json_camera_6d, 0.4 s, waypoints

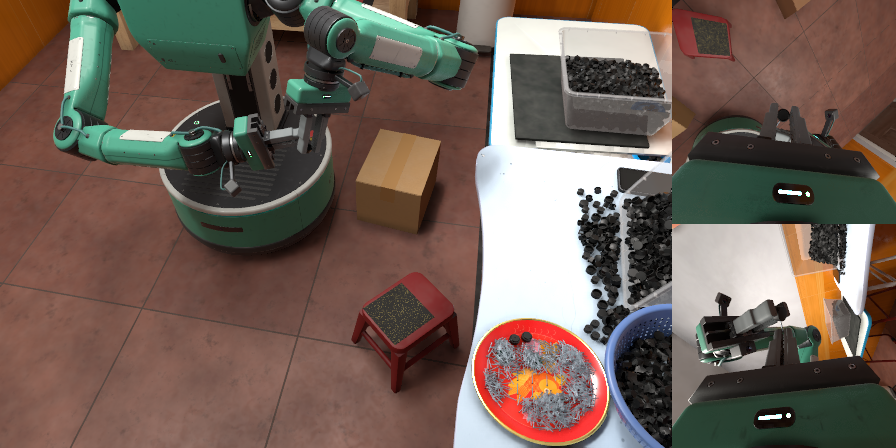R -63 -171 1012, 98 -15 -14, 20 53 83, 2. L -50 -147 984, -20 82 53, -83 14 -54, 18. Camera 920, -6 -63 -77
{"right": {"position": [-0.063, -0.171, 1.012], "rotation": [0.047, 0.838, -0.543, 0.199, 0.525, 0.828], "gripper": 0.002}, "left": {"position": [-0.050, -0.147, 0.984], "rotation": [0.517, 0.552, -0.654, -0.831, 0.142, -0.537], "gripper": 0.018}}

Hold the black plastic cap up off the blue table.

{"right": {"position": [-0.063, -0.169, 1.010], "rotation": [0.048, 0.838, -0.543, 0.198, 0.525, 0.828], "gripper": 0.004}, "left": {"position": [-0.050, -0.147, 0.984], "rotation": [0.517, 0.552, -0.654, -0.831, 0.142, -0.537], "gripper": 0.000}}
